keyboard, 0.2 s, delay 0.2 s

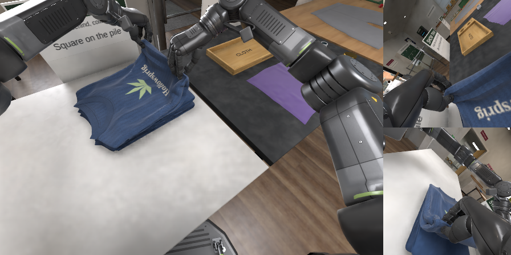R -27 306 407, -26 97 -2, -86 -24 -45, 4, tips 13 31 124, 22 49 125, 2 50 127, -12 49 122, -28 49 109. L -167 307 581, -1 96 27, -62 21 -76, 2, tips 18 -39 124, 27 -57 125, 8 -56 127, -13 -50 121, -28 -52 109. Base. Head -9 46. Camera 449, 2 82 57, 100 -3 0

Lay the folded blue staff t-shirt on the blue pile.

R> d5 f17 w4 x4 L> d5 f17 w4 x2
